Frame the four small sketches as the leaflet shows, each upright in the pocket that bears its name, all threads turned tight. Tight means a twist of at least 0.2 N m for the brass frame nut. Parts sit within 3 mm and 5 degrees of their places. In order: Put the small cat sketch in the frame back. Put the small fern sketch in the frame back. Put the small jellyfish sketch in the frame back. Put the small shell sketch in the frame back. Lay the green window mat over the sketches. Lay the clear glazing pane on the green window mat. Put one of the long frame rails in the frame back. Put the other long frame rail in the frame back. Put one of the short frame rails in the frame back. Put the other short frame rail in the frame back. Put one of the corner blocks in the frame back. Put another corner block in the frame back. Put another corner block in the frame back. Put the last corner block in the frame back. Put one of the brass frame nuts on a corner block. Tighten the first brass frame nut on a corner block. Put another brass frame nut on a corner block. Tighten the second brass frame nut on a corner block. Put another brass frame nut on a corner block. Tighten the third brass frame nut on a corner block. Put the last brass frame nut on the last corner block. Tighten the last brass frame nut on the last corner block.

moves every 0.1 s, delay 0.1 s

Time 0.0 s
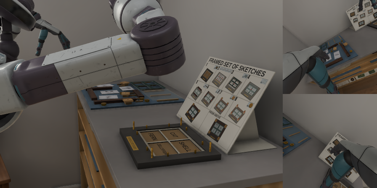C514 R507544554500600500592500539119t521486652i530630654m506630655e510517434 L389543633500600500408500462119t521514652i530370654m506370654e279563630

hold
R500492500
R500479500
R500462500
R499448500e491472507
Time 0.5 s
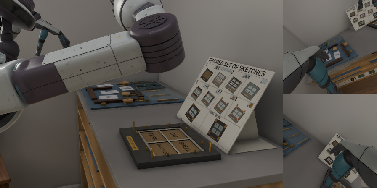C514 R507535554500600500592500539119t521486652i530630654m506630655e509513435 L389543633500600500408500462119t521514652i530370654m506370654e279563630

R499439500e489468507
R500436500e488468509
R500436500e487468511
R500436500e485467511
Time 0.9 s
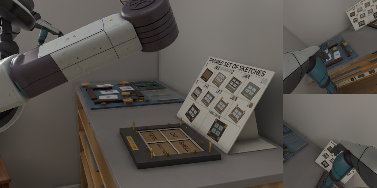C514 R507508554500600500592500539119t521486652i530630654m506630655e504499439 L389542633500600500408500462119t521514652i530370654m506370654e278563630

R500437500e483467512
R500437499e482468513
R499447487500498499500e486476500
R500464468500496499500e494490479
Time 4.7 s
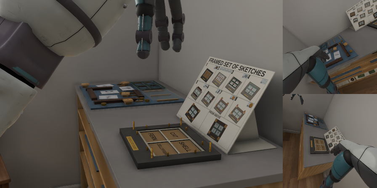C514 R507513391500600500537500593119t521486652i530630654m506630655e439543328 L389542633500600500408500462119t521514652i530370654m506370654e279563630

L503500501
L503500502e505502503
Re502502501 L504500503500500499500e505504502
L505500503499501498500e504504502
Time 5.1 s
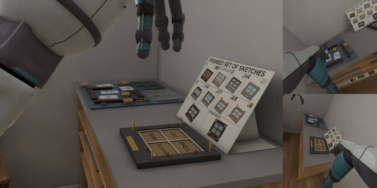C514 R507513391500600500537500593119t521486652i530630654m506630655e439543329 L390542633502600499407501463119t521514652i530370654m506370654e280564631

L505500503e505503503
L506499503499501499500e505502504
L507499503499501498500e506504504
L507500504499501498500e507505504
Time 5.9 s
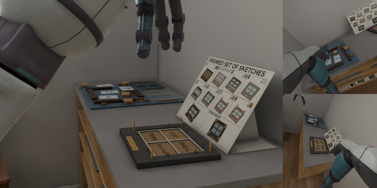C514 R507513391500600500537500593119t521486652i530630654m506630655e440544329 L396542637507600496406505466119t521514652i530370654m506370654e285567634

L511499505499501498500e508502505
L511498505499501497500e509504505
L511498506499502497500e510502505
L512498506499502498500e510502506
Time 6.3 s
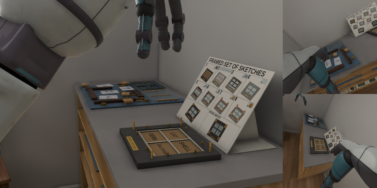C514 R507513391500600500537500593119t521486652i530630654m506630655e440544329 L401541639510599494406508468119t521514652i530370654m506370654e289568637

L513498506499502498500e509503506
L514498506499501497500e509501505
L514498506499501497500e509501505
L513498505499502498500e511502506
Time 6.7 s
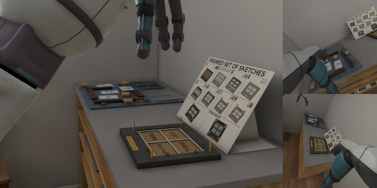C514 R507513391500600500537500593119t521486652i530630654m506630655e440544329 L407540641513599492405510470119t521514652i530370654m506370654e293568639

L512499505499503498500e510502505
L512499505500503499500e511501506
L511500504500503500500e511501506
L511501503499503500500e510500505
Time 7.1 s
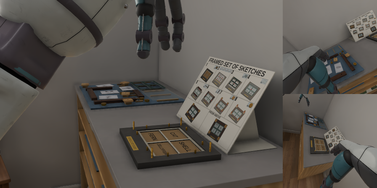C514 R507513391500600500537500593119t521486652i530630654m506630655e440544329 L412539643514599491404511474119t521514652i530370654m506370654e298569642

L510501502499503500500e511499505
L509502502500504501500e510500505
L509502501500504501500e510501505
L509503501500504501500e511500505
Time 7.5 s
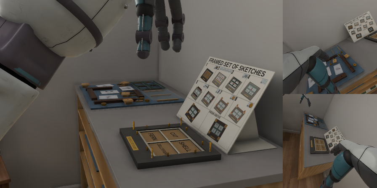C514 R507513391500600500537500593119t521486652i530630654m506630655e439544329 L416540644513599489403510479119t521514652i530370654m506370654e303568644

L510503501500504501500e511499505
L511502502499504501500e511499505
L512503502499503500500e510500504
L512504502499503500500e510501504
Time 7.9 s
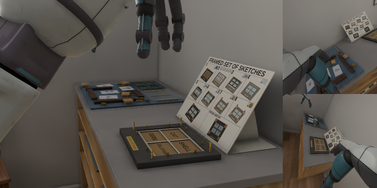C514 R507513391500600500537500593119t521486652i530630654m506630655e440544329 L421541645510599487402508485119t521514652i530370654m506370654e307568646

L513504502499503500500e510501504
L513504502500503499500e509501503
L513504502500503499500e509501503
L513504502499503500500e510500504
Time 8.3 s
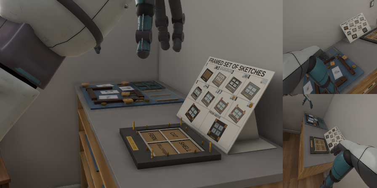C514 R507513391500600500537500593119t521486652i530630654m506630655e440544329 L426543646510599486401509489119t521514652i530370654m506370654e311568648

L514503502500503500500e510499504
L514503502500503499500e509499503
L513502502500503499500e509499503
L512503502500503500500e512499504
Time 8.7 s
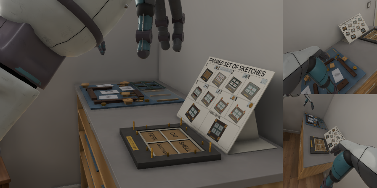C514 R507513391500600500537500593119t521486652i530630654m506630655e439544329 L432544647510598485401509494119t521514652i530370654m506370654e316567650

L513503502500502500500e512498504
L513503503500502500500e509498503
L513503503500503500500e509497503
L512502502501503500500e509497503
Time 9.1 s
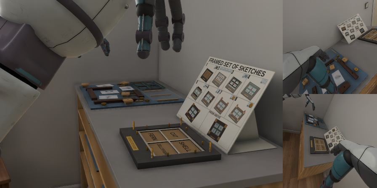C514 R508513391500600500537500593119t521486652i530630654m506630655e440544329 L437545648508598485400508498119t521514652i530370654m506370654e320565651

L512503502501502500500e509498503
L512502503501502500500e509497503
L511502504e507498502
L511502504501502500500e506496502
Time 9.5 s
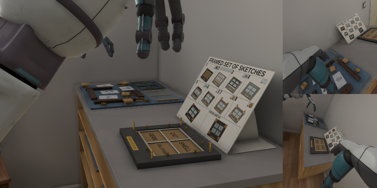C514 R507513391500600500537500593119t521486652i530630654m506630655e440544329 L442546649507599486400507501119t521514652i530370654m506370654e323563652

L510503503e506496502
L510502504501502500500e506495502
L510501505e506494502
L509502505501501500500e506492502
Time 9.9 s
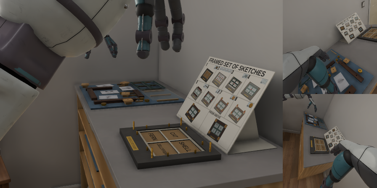C514 R507513391500600500537500593119t521486652i530630654m506630655e440544329 L447547651506599487400507504119t521514652i530370654m506370654e326561653

L508503505501501500500e503493501
L508502505501501500500e502493501
L508502505502501500500e502492501
L507502506502501501500e502493501
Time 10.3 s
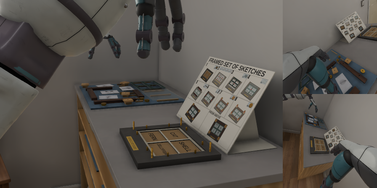C514 R507513391500600500537500593119t521486652i530630654m506630655e439544329 L450548653505599488400506506119t521514652i530370654m506370654e328558654

L506501507e501491501
L505502507501501500500e501492501
L505502507502501500500e502492501
L505502507e503492501
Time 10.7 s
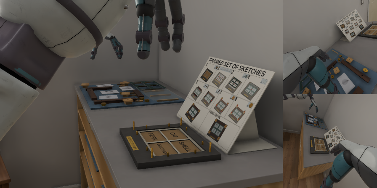C514 R507513391500600500537500593119t521486652i530630654m506630655e440544329 L453549656504599490400505507119t521514652i530370654m506370654e329555655

L504502507501500500500e500494500
L504502508502500500500e500494500
L503502508502500501500e502492501
L503502508e502493501
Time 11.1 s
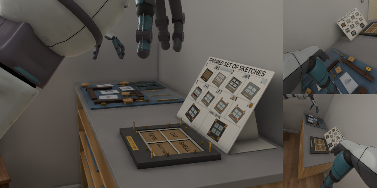C514 R507513391500600500537500593119t521486652i530630654m506630655e439544329 L454550660504600492400504508119t521514652i530370654m506370654e330552655

L503501508501500500500e499495500
L502502508502500500500e499494500
L501502509e498494500
L500502509501499500500e499494500
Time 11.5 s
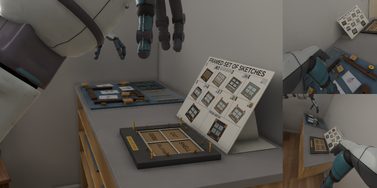C514 R507513391500600500537500593119t521486652i530630654m506630655e440544329 L455551663502600494400503508119t521514652i530370654m506370654e330549655

L500502508501499501500e498496500
L501502508502500501500e498496500
L501502509e498496500
L500501509501499500500e498495500
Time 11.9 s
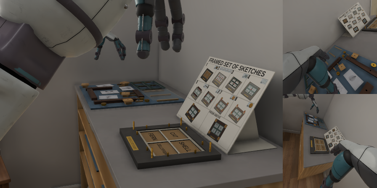C514 R507513391500600500537500593119t521486652i530630654m506630655e440544329 L456552667502600495400502507119t521514652i530370654m506370654e330547655

L499502508501499500500e498496500
L499502507e498496501
L499502508501500500500e498496501
L499501508501499501500e499496501
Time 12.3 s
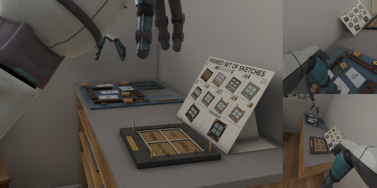C514 R507513391500600500537500593119t521486652i530630654m506630655e440544329 L455553671502600496400502506119t521514652i530370654m506370654e329545655

L499501507501499501500e499497501
L499502507e498498501
L498502507501500500500e498498500
L498502506501499500500e498497499
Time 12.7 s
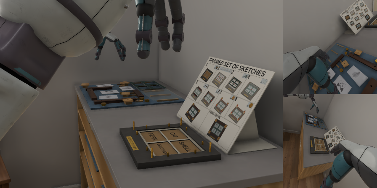C514 R507513391500600500537500593119t521486652i530630654m506630655e439543329 L455554674501600497400501506119t521514652i530370654m506370654e329544655

Re501501501 L499501506501499500500e498497499
L499501506e499498499
L499501505501500500500e499499499
L499501505e499498499
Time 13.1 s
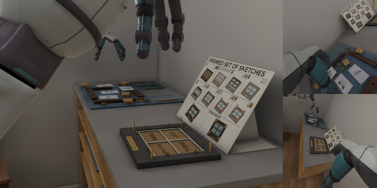C514 R507513391500600500537500593119t521486652i530630654m506630655e440544329 L454554677501600498400501505119t521514652i530370654m506370654e328543654

L499501505e499498499
L499501504501499500500e499499499
L499501503e499499499
L499501503e500498499
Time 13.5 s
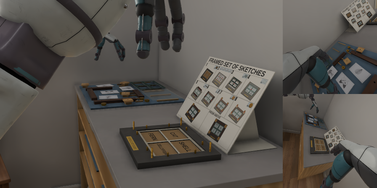C514 R507513391500600500537500593119t521486652i530630654m506630655e440544329 L454555679501600500400501504119t521514652i530370654m506370654e328543654

L499501503
L499501502
L499501501500500501500
L499500501
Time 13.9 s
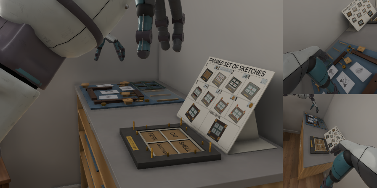C514 R507513391500600500537500593119t521486652i530630654m506630655e440544329 L453555680500600500400500504119t521514652i530370654m506370654e328542654

L500500501
hold
hold
L501500497500492500500t500499500i500501500m500501500
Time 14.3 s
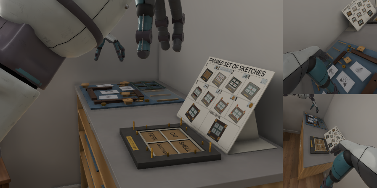C514 R507513391500600500537500593119t521486652i530630654m506630655e440544329 L453555680500600500400500504119t521514652i530370654m506370654e328542654

L502501494500483499500t500496501i500504501m500505500
L502505491501479499500t500492501i500507501m500508500
L502512491501478500500t500490501i500509501m500510500
L502522494500485500500t500489500i500510500m500511500
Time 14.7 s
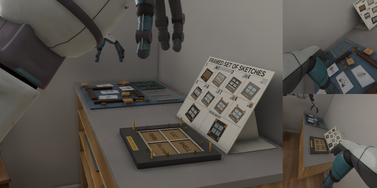C514 R507513391500600500537500593119t521486652i530630654m506630655e440544329 L454558677500600500403500475107t522505653i530379655m506378654e325543653

L501531498500494500500t500496500i500507500m500504500
L500535500t500490501i500505500m500503500
L499536500t500498500i500500499
L499534500t500497500i500502500m500505500
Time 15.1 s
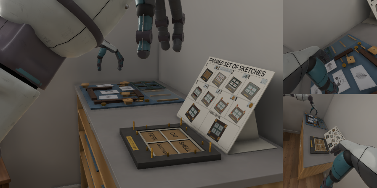C514 R507513391500600500537500593119t521486652i530630654m506630655e440544329 L454572676500600500405500470091t522496654i530386655m506384654e321546653

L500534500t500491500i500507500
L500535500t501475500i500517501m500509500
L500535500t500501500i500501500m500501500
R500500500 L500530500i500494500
